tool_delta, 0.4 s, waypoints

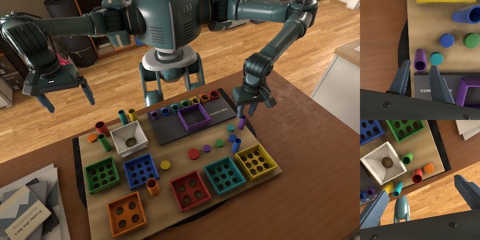R -350 429 428, 0 100 0, -98 0 -21, 110. L 210 578 494, 0 100 -1, -99 0 -17, 32. Base. Camera 683, -4 77 63, 100 5 0

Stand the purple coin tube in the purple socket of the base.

R500500500 L500500531 B500500500
